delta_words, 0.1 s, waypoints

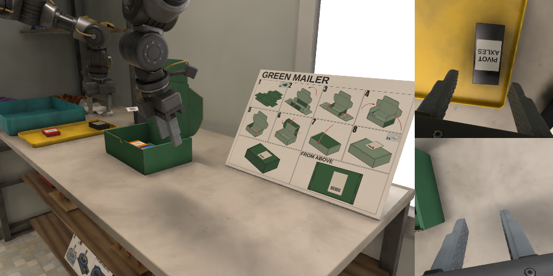R -86 214 712, 17 93 32, 64 14 -75, 40. L -426 270 1266, -11 98 13, 77 0 63, 61. Base. Camera 354, 0 29 96, 100 0 0

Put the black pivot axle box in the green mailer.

R right 0 tipaway 0 L left 18 down 4 away 26 ccw 8 close 3 B500500501
